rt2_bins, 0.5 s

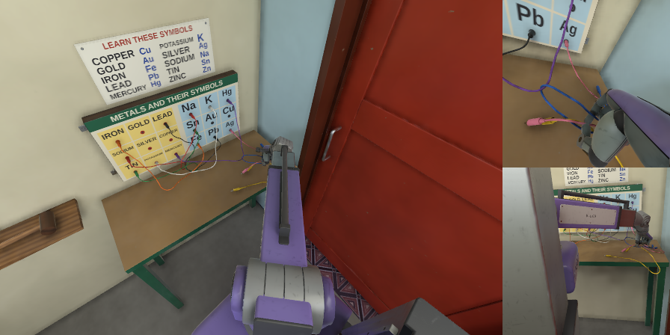R 515 -446 51, 12 24 -96, 73 -68 -7, 0, tips 18 39 104, 20 52 103, 7 32 70, -8 29 64, -17 31 56. Base. Camera 12 115 855, 48 -46 -74, -69 -72 0

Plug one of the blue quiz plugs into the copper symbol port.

0 138 150 160 119 134 154 255 128 128 128 128 128 128 128 128 128 128 128 128 128 128 128 128 128 128
